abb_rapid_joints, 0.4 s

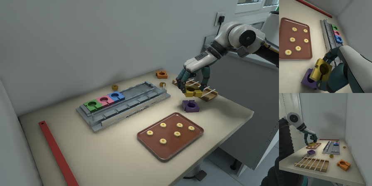R joints -4 26 121 36 -76 -11, 409 -267 93, 2 2 -100, 90 44 2, 52, tips 15 11 124, 24 78 125, 7 79 125, -10 41 57, -22 41 52. Torso joints 426. Base. Camera 396 337 425, 29 -80 -53, -94 -35 2
MoveAbsJ [-4.3,25.8,121.2,36.3,-75.9,-11.2], vmax, fine, tool0;
g_MoveTo 52.1;
Set_thumb [14.7,11.5,124.3];
Set_index [23.5,78.5,125.2];
Set_middle [6.8,78.8,125.1];
Set_ring [-10.2,41.3,56.6];
Set_little [-21.7,41.3,51.5];
Set_torso [425.8];
Set_base [0.0,0.0,0.0];

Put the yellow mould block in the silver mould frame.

MoveAbsJ [7.9,13.8,106.1,7.4,-74.1,10.3], vmax, fine, tool0;
g_MoveTo 37.6;
Set_thumb [16.1,34.5,120.4];
Set_index [22.4,66.1,123.3];
Set_middle [6.4,67.2,122.2];
Set_ring [-10.2,43.3,55.6];
Set_little [-21.1,40.6,52.1];
